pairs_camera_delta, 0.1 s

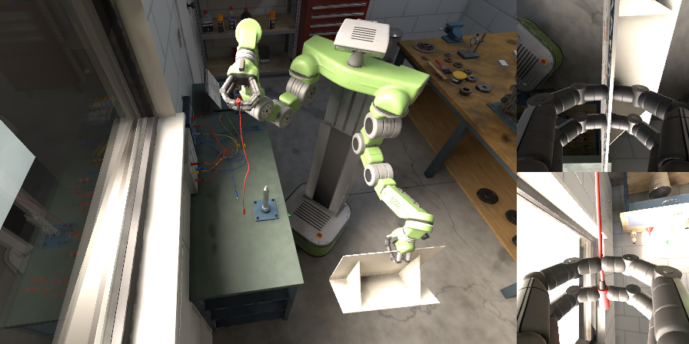R -58 -187 839, -11 98 -16, 99 10 -8, 0, tips 18 -7 129, 18 5 129, -18 11 128, -18 -10 128. L 552 328 1148, 1 63 77, 10 77 -63, 0, tips 18 13 129, 18 -2 128, -18 -2 129, -18 13 129. Base. Camera 1250, -1 -63 -78

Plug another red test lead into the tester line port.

R: position x=-27 y=-29 z=+23 rotation rx=+0.2 ry=+0.0 rz=+0.0 grip=+1 thumb thumb_x=+0 thumb_y=+20 thumb_z=-16 index index_x=+0 index_y=-30 index_z=-27 middle middle_x=+0 middle_y=-28 middle_z=-22 ring ring_x=+0 ring_y=+29 ring_z=-23 | L: position x=+0 y=-1 z=-1 rotation rx=-0.3 ry=+0.0 rz=+0.0 thumb thumb_x=+0 thumb_y=-11 thumb_z=-7 index index_x=+0 index_y=+16 index_z=-14 middle middle_x=+0 middle_y=+17 middle_z=-14 ring ring_x=+0 ring_y=-18 ring_z=-13 | base forward=+0 left=+0 turn_left=+0.0
